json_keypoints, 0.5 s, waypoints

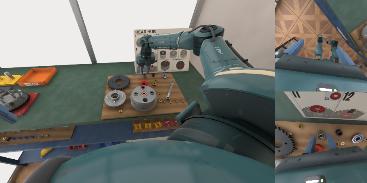R 529 -454 52, 0 0 -100, -28 -96 0, 36. L 377 177 261, 0 0 -100, 0 -100 0, 110. Base. Head -38 47. Camera 92 -49 483, 54 -42 -73, -61 -79 0
{"right": {"points": [528.5, -453.8, 171.8, 536.7, -427.3, 51.8, 520.9, -480.8, 51.9]}, "left": {"points": [377.5, 176.7, 380.9, 377.6, 111.7, 260.9, 377.4, 241.7, 260.9]}, "base": [0.0, 0.0, 0.000], "head": [-0.662, 0.814]}

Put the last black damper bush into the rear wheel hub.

{"right": {"points": [528.5, -454.3, 160.2, 531.7, -444.5, 40.3, 525.9, -463.7, 40.2]}, "left": {"points": [377.4, 176.8, 380.9, 377.6, 111.8, 260.9, 377.3, 241.8, 260.9]}, "base": [-0.2, 0.0, 0.000], "head": [-0.659, 0.813]}
